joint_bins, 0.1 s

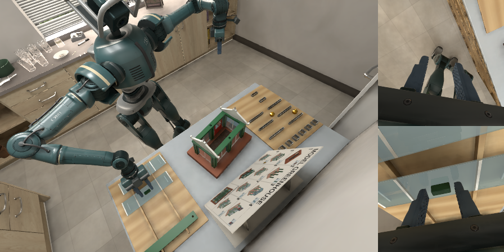R joints 70 96 -108 124 -141 49 -103, 335 -451 844, 38 -18 -91, 43 90 0, 43. L joints 105 74 -87 118 102 -103 -112, 370 329 1092, 0 0 -100, 40 -92 0, 40. Torso joints 424. Base. Camera 710 -500 1641, -37 46 -81, 87 47 -13

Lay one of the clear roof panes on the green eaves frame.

127 127 127 128 126 128 130 6 128 128 128 128 128 128 128 94 128 128 128 128
